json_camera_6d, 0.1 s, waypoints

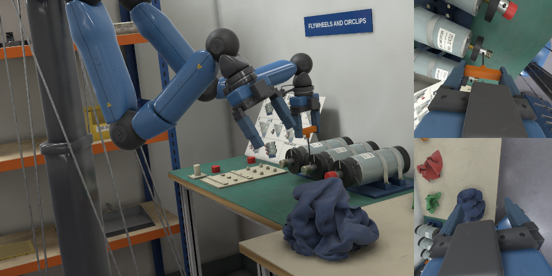R 147 -12 1257, 51 86 -1, -73 42 -53, 94. L 333 -20 1890, 13 98 17, -78 20 -59, 75. Camera 562, -11 -98 -18
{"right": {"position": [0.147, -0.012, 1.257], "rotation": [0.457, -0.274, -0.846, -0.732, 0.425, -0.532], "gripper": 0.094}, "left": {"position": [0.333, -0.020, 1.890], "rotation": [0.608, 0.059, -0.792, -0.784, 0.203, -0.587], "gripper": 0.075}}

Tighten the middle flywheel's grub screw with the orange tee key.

{"right": {"position": [0.147, -0.012, 1.257], "rotation": [0.459, -0.269, -0.847, -0.734, 0.423, -0.532], "gripper": 0.094}, "left": {"position": [0.335, -0.021, 1.889], "rotation": [0.159, 0.140, -0.977, -0.979, 0.151, -0.138], "gripper": 0.065}}
